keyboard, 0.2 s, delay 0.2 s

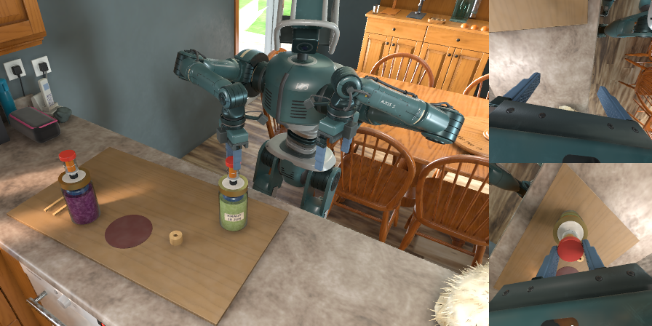R -22 637 905, 0 100 -1, 40 -1 -92, 45. L 244 558 820, 0 100 0, 71 0 70, 110. Base. Camera 901, 1 58 81, 100 -2 0

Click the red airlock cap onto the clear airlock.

R> r1 z54
